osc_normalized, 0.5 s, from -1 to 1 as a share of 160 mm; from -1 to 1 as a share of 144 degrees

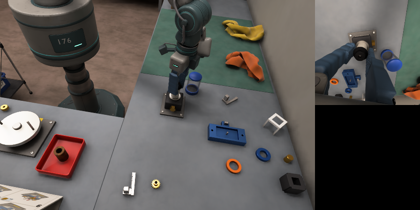R 645 269 901, -1 -1 -100, -46 89 0, 33. Camera 1029 -79 1390, -53 36 -77, 50 86 6

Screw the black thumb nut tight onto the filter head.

[0.109, -0.022, -0.001, -0.003, -0.002, -0.438, 0.41]
